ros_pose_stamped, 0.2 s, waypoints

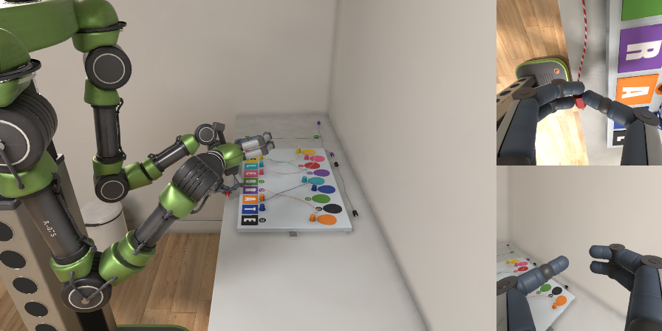R 518 36 1246, 82 55 13, 49 -81 32, 25, tips 0 -22 129, 12 21 130, -12 21 131. L 384 314 896, -2 -3 -100, 97 -22 -1, 3, tips 0 12 128, 12 -2 129, -12 -12 130. Base. Camera 500 -773 1629, -3 87 -50, 100 2 -3
right_pose: {position: {x: 0.5180, y: 0.0361, z: 1.2456}, orientation: {x: -0.589, y: -0.293, z: -0.747, w: 0.097}}
right_gripper: {position: 0.0252}
right_thumb: {thumb_x: 0.0000, thumb_y: -0.0217, thumb_z: 0.1293}
right_index: {index_x: 0.0115, index_y: 0.0206, index_z: 0.1305}
right_middle: {middle_x: -0.0115, middle_y: 0.0206, middle_z: 0.1310}
left_pose: {position: {x: 0.3837, y: 0.3136, z: 0.8957}, orientation: {x: 0.782, y: 0.623, z: -0.014, w: 0.005}}
left_gripper: {position: 0.0026}
left_thumb: {thumb_x: 0.0000, thumb_y: 0.0124, thumb_z: 0.1281}
left_index: {index_x: 0.0115, index_y: -0.0023, index_z: 0.1295}
left_middle: {middle_x: -0.0115, middle_y: -0.0123, middle_z: 0.1302}
base: {forward: 0.0000, left: 0.0000, turn_left: 0.000}

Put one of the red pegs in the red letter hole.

right_pose: {position: {x: 0.5182, y: 0.0361, z: 1.2454}, orientation: {x: -0.590, y: -0.293, z: -0.746, w: 0.097}}
right_gripper: {position: 0.0253}
right_thumb: {thumb_x: 0.0000, thumb_y: -0.0221, thumb_z: 0.1289}
right_index: {index_x: 0.0115, index_y: 0.0207, index_z: 0.1304}
right_middle: {middle_x: -0.0115, middle_y: 0.0203, middle_z: 0.1309}
left_pose: {position: {x: 0.3952, y: 0.3452, z: 0.9574}, orientation: {x: 0.761, y: 0.648, z: 0.016, w: -0.020}}
left_gripper: {position: 0.0000}
left_thumb: {thumb_x: 0.0000, thumb_y: 0.0104, thumb_z: 0.1272}
left_index: {index_x: 0.0115, index_y: -0.0014, index_z: 0.1290}
left_middle: {middle_x: -0.0115, middle_y: -0.0097, middle_z: 0.1291}
base: {forward: 0.0000, left: -0.0001, turn_left: 0.000}
